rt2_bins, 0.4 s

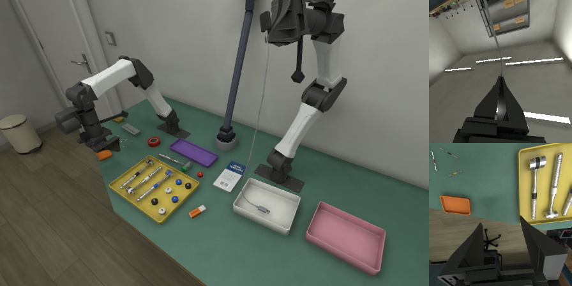R 398 -298 127, 2 -1 -100, -6 100 -1, 75. L 236 269 575, 94 -28 19, 17 87 46, 4. Camera 728 481 713, -62 -47 -63, -58 81 -3

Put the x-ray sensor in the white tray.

0 128 128 128 128 128 128 0 130 155 128 125 127 166 255
